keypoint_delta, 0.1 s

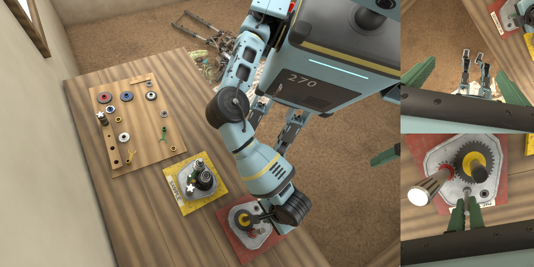R 293 767 94, 0 100 0, -47 0 88, 9. L 517 443 161, 0 100 0, -94 0 34, 110. Base. Camera 1624, 8 88 47, 100 -9 0

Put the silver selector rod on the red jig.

R500499500507500487493500513 L500500500 B500500500
